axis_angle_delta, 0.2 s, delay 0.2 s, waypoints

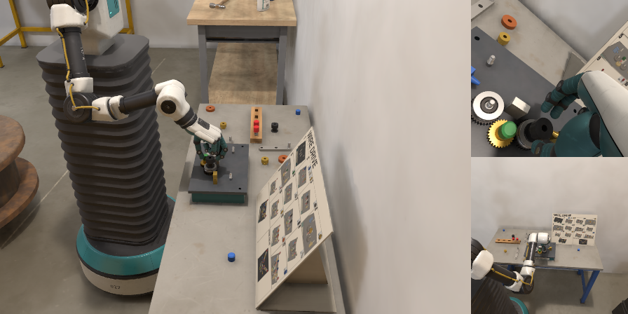R 479 -345 920, 0 -1 -100, 99 15 0, 36, tips 15 22 125, 23 72 125, 6 72 125, -10 41 64, -21 39 59. Base. Camera 761 -1449 1696, -15 81 -57, 98 18 0

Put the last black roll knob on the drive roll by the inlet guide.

position: 3.3 0.0 3.2; rotation: -0.99 -0.11 -0.01 0.5; gripper: 3.6; thumb: 0.0 0.0 0.0; index: 0.0 0.0 0.0; middle: 0.0 0.0 0.0; ring: 0.0 0.0 0.1; little: 0.0 0.0 0.1
base: 0.0 0.0 0.0
